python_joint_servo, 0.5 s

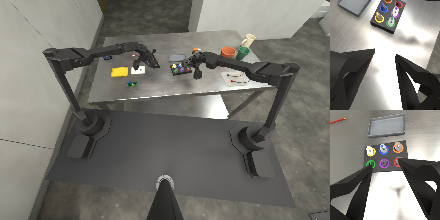R joints 41 28 82 -19 29 -152, 541 -90 99, 60 32 -73, 45 -89 -3, 50. L joints 34 20 88 25 41 136, 489 116 117, 29 -53 -80, -89 -45 -2, 40. Camera -142 6 638, 48 4 -88, 9 -100 0
right.servo_j([0.720, 0.487, 1.424, -0.323, 0.510, -2.649])
right.gripper.move(0.050)
left.servo_j([0.588, 0.352, 1.528, 0.434, 0.722, 2.372])
left.gripper.move(0.040)

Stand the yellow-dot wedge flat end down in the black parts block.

right.servo_j([0.689, 0.322, 1.632, -0.321, 0.467, -2.661])
